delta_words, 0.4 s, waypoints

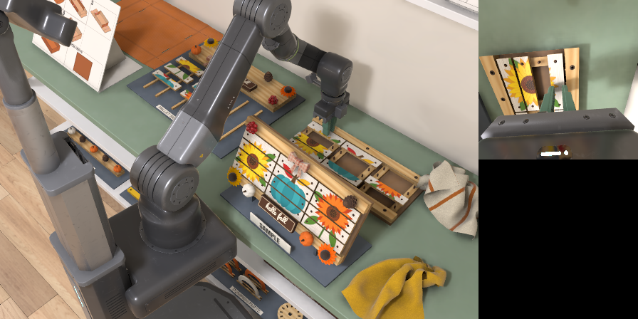R 246 1180 1221, 1 100 -1, 70 0 72, 14. Base. Camera 1229, -1 73 68, 100 2 0

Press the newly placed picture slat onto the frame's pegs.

R down 11 tipaway 0
